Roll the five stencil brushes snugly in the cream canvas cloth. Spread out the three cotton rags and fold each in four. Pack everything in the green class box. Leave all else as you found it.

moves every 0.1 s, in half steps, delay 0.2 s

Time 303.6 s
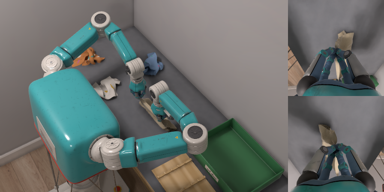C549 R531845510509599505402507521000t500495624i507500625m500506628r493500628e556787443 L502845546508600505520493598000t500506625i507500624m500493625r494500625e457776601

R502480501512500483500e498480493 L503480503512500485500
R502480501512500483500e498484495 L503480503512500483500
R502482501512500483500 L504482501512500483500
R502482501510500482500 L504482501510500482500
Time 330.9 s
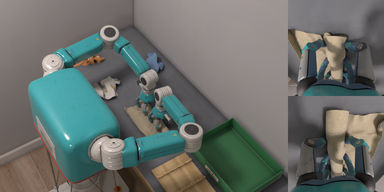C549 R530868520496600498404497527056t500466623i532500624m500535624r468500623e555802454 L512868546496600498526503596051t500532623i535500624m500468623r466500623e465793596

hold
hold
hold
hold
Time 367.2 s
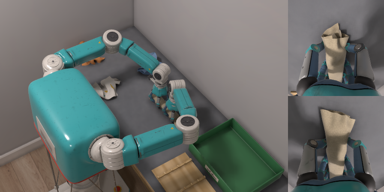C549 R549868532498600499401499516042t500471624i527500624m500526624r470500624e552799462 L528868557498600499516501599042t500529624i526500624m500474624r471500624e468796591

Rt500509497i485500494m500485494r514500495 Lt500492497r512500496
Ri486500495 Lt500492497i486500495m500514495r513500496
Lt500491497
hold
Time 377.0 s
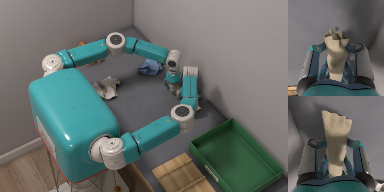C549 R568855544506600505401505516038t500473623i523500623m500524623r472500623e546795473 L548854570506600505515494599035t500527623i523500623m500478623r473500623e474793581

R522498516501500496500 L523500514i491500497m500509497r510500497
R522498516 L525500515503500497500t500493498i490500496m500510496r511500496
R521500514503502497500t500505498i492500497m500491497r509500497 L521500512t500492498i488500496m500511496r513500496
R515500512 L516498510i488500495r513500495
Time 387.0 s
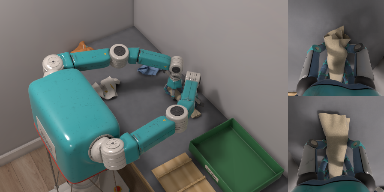C549 R569868545501600500401501516038t500473623i523500623m500524623r473500623e542803479 L549867570500600499516501599036t500527623i523500623m500478623r473500623e477803573

Rt500478498i531500497m500529496r471500497 L500504500i531500496m500470496r473500497
R498506499t500493499i524500496m500512498r476500496 Lt500506499i525500495m500487497r486500497
Rt500501500i509500498m500501500r479500496 Lt500499500i517500495m500499499r498500499
Rt500503500i496500500r485500496 Li499500500m500504501r503500500
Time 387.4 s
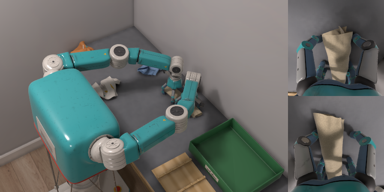C549 R569867545500600500401500516104t500440623i557500624m500558624r449500624e542804479 L549868570499600500516501599104t500559623i555500624m500442623r442500623e477803572

Rt500503500i492500501r501500500 Li492500502r504500501
R498500499t500504500m500498500r509500502 Li490500503
Rr511500503 Lt500498500
Rt500505501i498500501 Lt500500501i496500501m500502500r503500500
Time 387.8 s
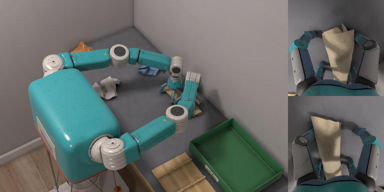C549 R569868545500600500401500516108t500439623i562500622m500560623r430500620e542804479 L549868570499600500516500599106t500560623i565500621m500440623r440500622e477803573

L498496499t500496501i491500501m500508501r509500501
Rt500502501i493500501m500495500r506500501 Lt500492501i485500501m500514501r515500501
Rt500506501i487500501m500489501r512500501 Li488500501m500511501r512500501
R497500501502500501500t500508501i484500501m500486501r515500501 L500498500501500498500i494500500m500506500r507500500
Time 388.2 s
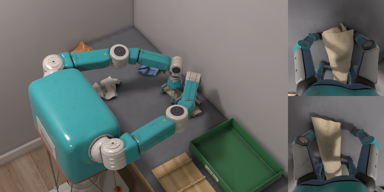C549 R569868545500600500401500516105t500440623i559500623m500559623r440500623e542804479 L549868570499600500516500599103t500559623i558500623m500443623r443500623e477803573

Ri489500500m500492500r510500500 Lt500498500i497500500
Ri493500500 L500498500t500507499i512500499m500488499r488500499
Li514500499
Rt500503500 Li515500498
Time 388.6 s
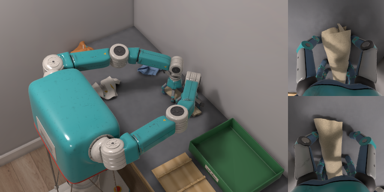C549 R569867545500600500401500516087t500447624i549500624m500547624r451500624e542803479 L549867570500600500516500599085t500552624i548500624m500453624r453500624e477803573

Li505500499r496500500
Li499500500
Rm500499500r502500500
Rr501500500 Li497500501
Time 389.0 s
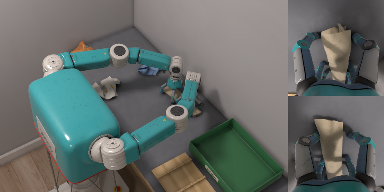C549 R569868545500600500401500516084t500449624i548500623m500546623r452500623e542803479 L549867570500600500516500599103t500559623i562500622m500442623r442500623e477803573

R498500499i497500500
R498492499m500500499 L498490499
R496484499 L498480499
R496472499 L499470497
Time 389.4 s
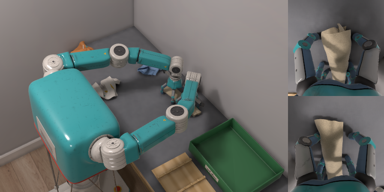C549 R569868545500600500401500516083t500449624i548500623m500546623r452500623e542803479 L549868570500600500516500599104t500559623i559500623m500441623r441500623e477803573

R499464497t500501499i499500500 L497464497
R499462497 L496462499
R494462498i499500500r501500500 L494462498
R493462495t500495500i509500500m500509501r493500500 L493464495
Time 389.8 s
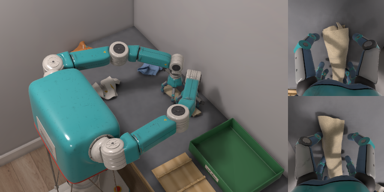C549 R569863545500600500401500516082t500450624i545500623m500546623r453500623e543801478 L549862570500600500516500599104t500559623i559500623m500441623r441500623e477800575

R496464494t500492500i514500500m500513501r488500500 L493464495
R495470496t500492500 L495470496
R494478498t500494500 L496478499
R496486499 L497486497
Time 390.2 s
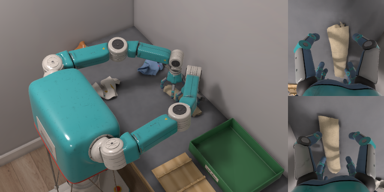C549 R568856544500600500401500516093t500446623i552500624m500553624r448500624e544797476 L548855569500600500516500599104t500559623i559500623m500441623r441500623e476795577

hold
Rt500501500
Rt500501500
hold
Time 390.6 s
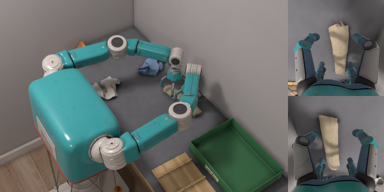C549 R568853544500600500401500516103t500441623i559500623m500558624r441500623e545795476 L547852569500600500516500599104t500559623i559500623m500441623r441500623e476793578

L498498499t500502500i505500499m500498500r495500499
Lt500504501i518500497m500494501r483500497
Lt500508501i528500492m500489500r472500492
Lt500512500i528500488m500489500r472500489
Lm500492499r481500490
Li510500493r490500493
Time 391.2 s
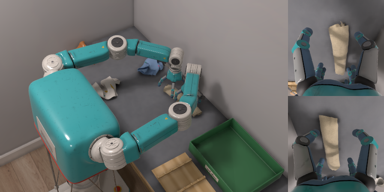C549 R568853544500600500401500516103t500442623i559500623m500558624r441500623e545795476 L547852569500600500516500599119t500565624i580500619m500433624r420500619e476793578

Lm500499500r494500495
Li503500498
Li503500498
Rt500498501i505500499m500502500r495500499
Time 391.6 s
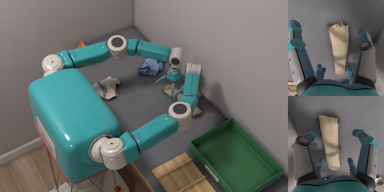C549 R568853544500600500401500516103t500442623i559500623m500558624r441500623e545795476 L547852569500600500516500599126t500573623i593500611m500427623r406500610e476793578

Rt500496501i517500497m500507500r483500497 Lr499500499
Rt500489500i528500491m500508500r472500492
Rt500489499i528500489m500508500r472500488
Rt500493500i519500490m500507500r482500491
Rm500506499r490500494 Lr501500501
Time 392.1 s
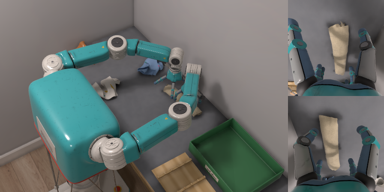C549 R568853544500600500401500516118t500434624i579500619m500565624r422500620e545795476 L547852569500600500516500599126t500573623i596500609m500427623r403500608e475793578

Rt500499500i506500495r490500493
Rt500498500m500502500r489500492
Rt500502499m500496500r488500490 Lt500496500m500503500
R497488497t500511499m500488500r491500493 L491494501t500488500m500512500
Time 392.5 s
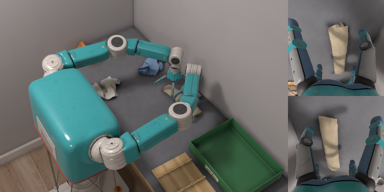C549 R568853544500600500401500516126t500429624i593500611m500572623r414500616e545795475 L547852569500600500515500599126t500573623i596500609m500427623r402500607e475793578

R494480494t500511500m500488500 L482490509t500488500m500512500
R493470489501498498500t500510500m500489500 L472484520t500490499m500511499
R488466485t500507500m500489500r497500497 L462478529t500493500m500510500r503500503
R478464484501496498500t500506500m500489500 L448472533499508502500t500495500m500511500
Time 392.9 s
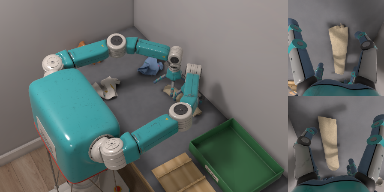C549 R567852543499600500401500516111t500437623i596500609m500562624r407500611e545794474 L546851570501600500515500599112t500563624i596500609m500437624r401500605e474792581

R465464484500490500500t500505500m500489500 L438468533499516502500t500495500m500512500
R451466483500486500500t500506500m500489500 L428464532500522500500t500494500m500511500
R444464485500482500500t500507500m500489500 L421464528502528501500t500493500m500512500
R437464487500480500500t500508500m500488500 L419464527502530501500t500492500m500512500
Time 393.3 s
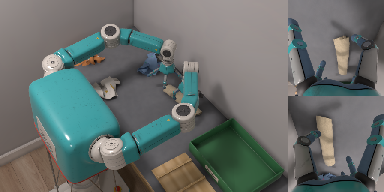C549 R562845540500600500401500512091t500445623i596500609m500550623r404500609e548790470 L536846577500600500521500598091t500555623i596500609m500450623r403500608e466787594

R434468490500478500500t500508500m500489500 L419464527500530500500t500492500m500512500
R432476495500476500500t500508500m500495500 L417468526499530502500t500492500m500505500
R429484499500474500500t500509500m500495500 L414474527499528502500t500491500m500505500
R425488502500474500500t500511500 L412482527500526500500t500489500
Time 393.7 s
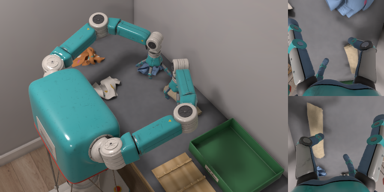C549 R548838538501600500400501495066t500456623i596500609m500535624r404500608e549784466 L517838584500600500544500590066t500544623i596500609m500465623r403500608e447780610

R427490504500474500500t500504499i500500501m500491498r501500501 L413488525500526500500t500496499m500509498r501500501
R428490507500472500500t500502500i501500500m500499500r499500500 L411490524499526502500t500498500m500501500
R428492507500472500500t500503500m500501500 L411492526499524502500t500496499m500504499
R430492506500474500500e483488524 L411492526500524500500t500490498i497500502m500509497r503500503e412488521
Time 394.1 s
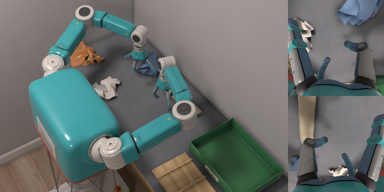C549 R534836539501600500402501478052t500465623i596500608m500531623r404500609e547783468 L500835589500600500559500580052t500535623i596500609m500469623r403500608e434778617

R432492506500476500500 L413492525500526500500t500499500i500500499m500499500r500500499
R439492504500478500500 L416492522500524500500t500501501i501500499m500495501
R446494504499480502500 L423492522502522501500
R456494504499484502500 L436494520502518501500r497500497
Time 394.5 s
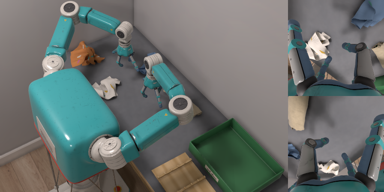C549 R519835541501600500409501459050t500468623i596500609m500531623r405500609e544781474 L481834595500600500573500568040t500529622i594500610m500475621r405500610e414776622

R463494502500488500500 L449494514499514502500r497500497
R472494501500490500500 L461494510499510502500
R481496500500492500500 L472496507500508500500
R490498499 L484498503
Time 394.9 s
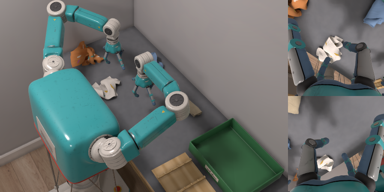C549 R509834542501600500415500448050t500468623i596500608m500532623r405500610e541780478 L467833599500600500582500557050t500532623i596500608m500469623r407500611e399776622

hold
hold
L500496500
L501496498t500496500m500503500
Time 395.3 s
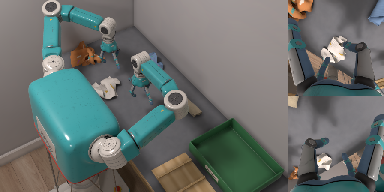C549 R507834542501600500416500445050t500468623i596500608m500532623r405500610e540780479 L463833600500600500584500554050t500532623i596500608m500469623r407500612e395776622

R505496491 L501500490t500495500m500504500
R515496482 L503504480t500495500m500505500
R525498471 L505510468t500498500m500502500
R532498462 L506514458t500493498i498500502m500509497r498500498
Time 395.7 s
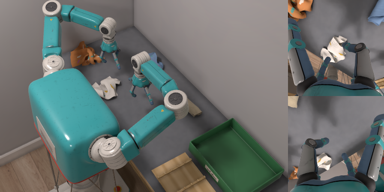C549 R507834542501600500416500445050t500468623i596500608m500532623r405500610e540780478 L464833600500600500584500554045t500529623i596500608m500470623r407500612e395776622

R540496450 L508520448t500498499i500500501m500502499r497500497
R547496442 L508526439t500494498i498500502m500508498r498500498
R551498439 L510536436t500503501i500500499m500498502r498500498e550508502
R553496438 L510544440m500497502
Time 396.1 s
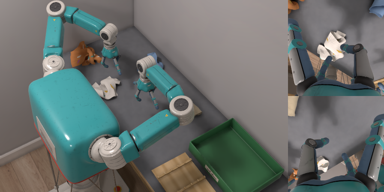C549 R514834534500600500416500445050t500468623i596500608m500532623r405500610e546780470 L465837591500600500584500554033t500523622i596500609m500477621r408500612e401777623

R551496439 L508548448i502500498r498500498
R550496441501500498500 L506550453i502500498
R543498449 L505544461i502500498
R534496457 L505536468r496500497
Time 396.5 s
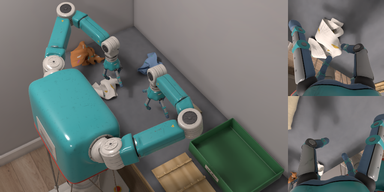C549 R525834520500600500416500445050t500468623i596500608m500532623r405500610e553781454 L467846578499600500584500554037t500526623i593500611m500475623r410500613e412780623

R524496468 L502524475i502500498
R516498478 L501516484i502500498
R508498490 L501508492i502500498r497500497
Li504500496r497500497
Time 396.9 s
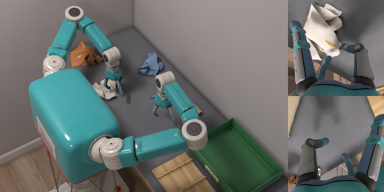C549 R533834511501600500416501445050t500468623i596500608m500532623r405500610e555781443 L468855571499600500584500554038t500526623i592500612m500475623r408500612e421785623

R500496500 Lr497500497
hold
Lt500497500m500504500
R498498499 L501504498t500495500m500505500
L501514498t500495500m500505500
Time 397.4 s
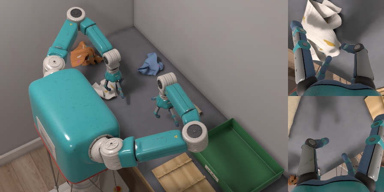C549 R534834509501600500416501445050t500468623i596500608m500532623r405500610e555781441 L469856571500600500584500554038t500526623i592500612m500475623r407500612e422786623

L503520499t500499500m500502500
L503520499t500495498i504500497m500508497r498500498
L501520496t500498500i504500496m500502500r497500497
L501522498t500497499i503500497m500505498
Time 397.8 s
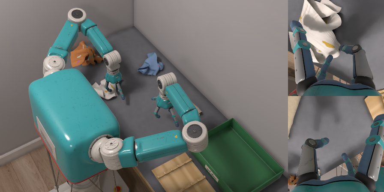C549 R534834509501600500416501445050t500468623i596500608m500532623r405500610e555781441 L469859570500600500584500554029t500521623i592500612m500479623r407500611e423788623

L501522498t500494498i499500501m500509496r499500499
L501520498t500500501i502500499m500498501r498500498e506508500
L499518497r498500498
L498516499r498500498
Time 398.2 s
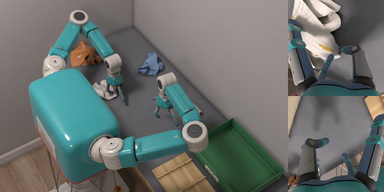C549 R534834509501600500416501445050t500468623i596500608m500532623r405500610e555781441 L470864570500600500584500554018t500517622i595500610m500485621r408500612e425791623

L498510499i501500499
Lt500501500
Li502500498
Lm500498501r496500497
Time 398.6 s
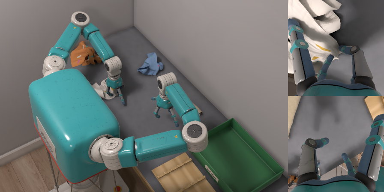C549 R534834509501600500416501445050t500468623i596500608m500532623r405500610e555781441 L470868570500600500584500554023t500518623i595500610m500482622r410500614e425793623

hold
Li503500497m500497501
Lt500495500i501500498m500503501r496500496
Li501500499
Lt500495500
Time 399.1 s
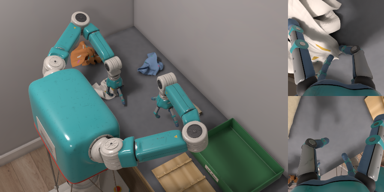C549 R534834509501600500416501445050t500468623i596500608m500532623r405500610e555781441 L470868570499600500584500554023t500519623i596500609m500482622r407500611e425793622

Lt500495500m500504500
Lt500495500m500499500
L502500501500500500500t500495500m500499500
Lt500495500
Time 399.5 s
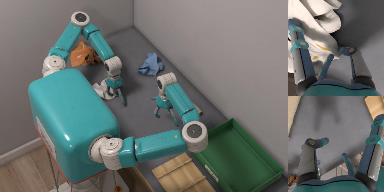C549 R534834509501600500416501445050t500468623i596500608m500532623r405500610e555781441 L469868570499600500584500554016t500513623i595500610m500484623r408500612e425793622

L500500500t500495500
Lt500495500
L498500499t500494499
Lt500494499
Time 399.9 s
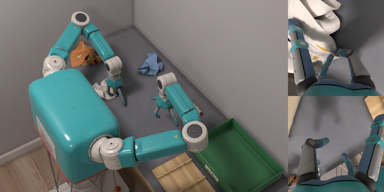C549 R534834509501600500416501445050t500468623i596500608m500532623r405500610e555781441 L470868570499600500584501554011t500507624i595500610m500483623r408500612e426793622

hold
Lt500494496i500500499m500510496r497500498
Lt500489492i498500502m500519491r499500500
Lt500486489i495500504m500524486r503500502
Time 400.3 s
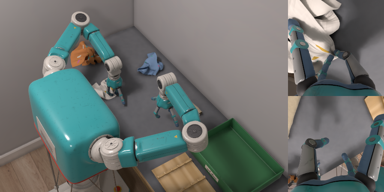C549 R534834509501600500416501445050t500468623i596500608m500532623r405500610e555781441 L470868570499600500584501554004t500501623i595500610m500483623r408500612e426793622

Li494500505r506500505
Li494500505r506500504
Li495500504r503500502
Li496500503r502500501
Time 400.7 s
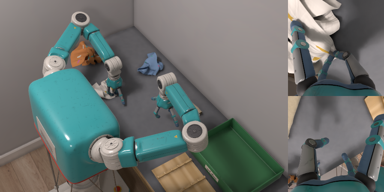C549 R534834509501600500416501445050t500468623i596500608m500532623r405500610e555781441 L470868570499600500584501554000t500499621i591500613m500486622r411500615e426793622

Lr504500503
Li497500502r505500503
L500496500r504500502
L500488500r501500500
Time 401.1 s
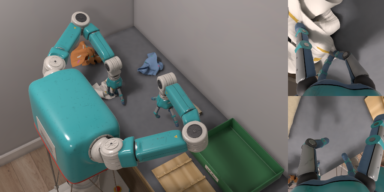C549 R534834509501600500416501445050t500468623i596500608m500532623r405500610e555781441 L470868570499600500584501554000t500499621i587500616m500486622r415500617e426793622

L502480501r501500501
L502474501i499500501r503500501
L502472501r502500501
L503470499r500500499
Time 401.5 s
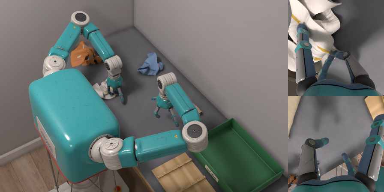C549 R534834509501600500416501445050t500468623i596500608m500532623r405500610e555781441 L470865570499600500584501554000t500499621i585500618m500486622r418500619e425791622

L503470499r502500501
L504472501i501500499
L502474501i501500499r504500502
L502476501r502500501
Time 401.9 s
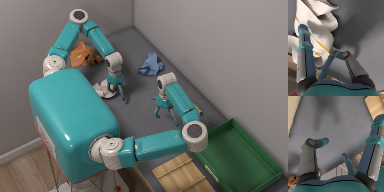C549 R534834509501600500416501445050t500468623i596500608m500532623r405500610e555781441 L471860570499600500584500554000t500499621i584500619m500486622r421500620e425788622

L501482498
Lr501500500
L500496500
hold
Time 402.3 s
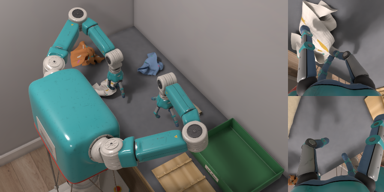C549 R534834509501600500416501445050t500468623i596500608m500532623r405500610e555781441 L471856570499600500584501554000t500499621i581500620m500486622r424500622e424786622

hold
hold
R500498500503500503500 L500486500
R500498500505500504500 L504474499
